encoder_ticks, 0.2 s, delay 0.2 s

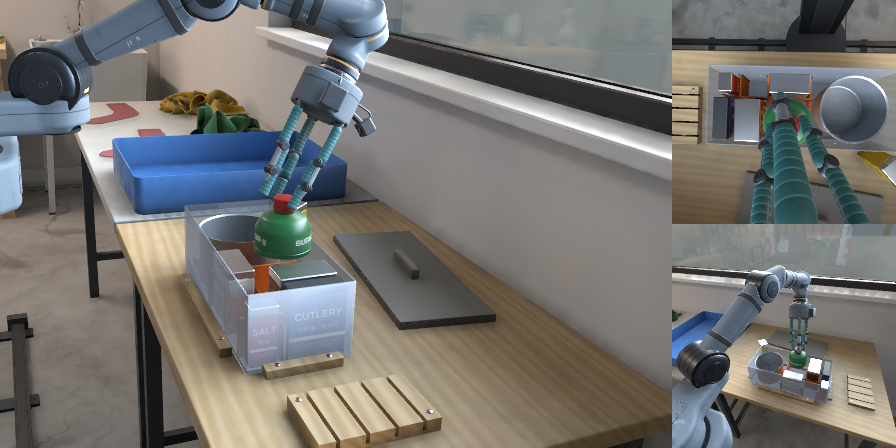R joints -5 24 52 56 -57 120 77, 528 -184 211, -48 -13 -87, -65 72 25, 41. Torso joints 782. Base. Camera 166 -1205 554, 39 86 -34, 92 -39 5
1993,2322,2645,2683,1397,3409,2919,41,782,0,0,2048

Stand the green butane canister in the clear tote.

1921,2412,2718,2695,1460,3279,2995,33,782,0,0,2048
